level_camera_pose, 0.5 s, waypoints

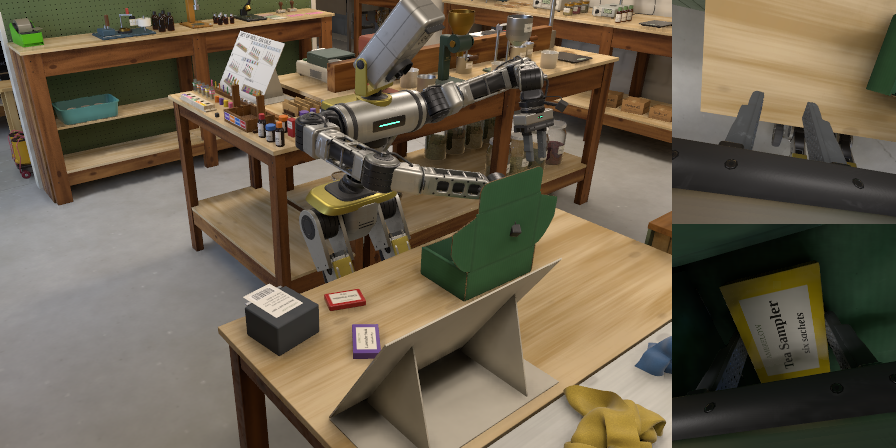R 387 825 1387, 0 100 0, -83 0 -56, 74. L 552 627 1634, 14 97 -22, -82 0 -57, 40. Base. Camera 842, 0 46 89, 100 1 0
R597706597500600500417500444074 L638657658514597478418500443040 B500500500

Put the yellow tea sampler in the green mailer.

R597706597500600500417500444087
